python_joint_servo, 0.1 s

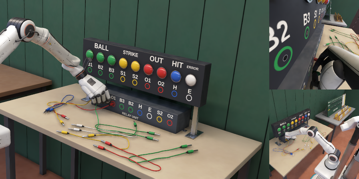R joints -8 51 76 -70 57 131, 838 -32 44, 47 4 -88, -4 -100 -7, 0, tips 19 53 154, 26 79 157, 9 64 88, -14 61 79, -31 59 72. Torso joints 523. Base. Camera -639 -1307 755, 77 56 -30, 60 -80 7
arm.servo_j([-0.142, 0.883, 1.327, -1.214, 0.996, 2.289])
arm.gripper.move(0.000)
arm.move_thumb(0.019, 0.053, 0.154)
arm.move_index(0.026, 0.079, 0.157)
arm.move_middle(0.009, 0.064, 0.088)
arm.move_ring(-0.014, 0.061, 0.079)
arm.move_little(-0.031, 0.059, 0.072)
torso.move(0.523)
base.move(0.000, 0.000, 0.000)

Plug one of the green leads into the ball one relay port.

arm.servo_j([-0.139, 0.892, 1.306, -1.210, 0.997, 2.277])
arm.move_thumb(0.027, 0.078, 0.140)
arm.move_index(0.032, 0.055, 0.140)
arm.move_middle(0.009, 0.064, 0.089)
arm.move_ring(-0.014, 0.062, 0.079)
